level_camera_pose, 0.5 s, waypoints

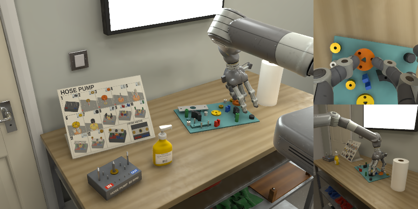R 383 642 1297, 25 96 11, 38 0 -92, 22, tips 0 -24 176, 30 95 176, 0 22 179, -30 95 176. Base. Camera 1535, -1 46 89, 100 1 0
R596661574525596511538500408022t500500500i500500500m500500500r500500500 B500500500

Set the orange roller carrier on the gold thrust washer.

R591631570524596514551500414007t500516493m500475489
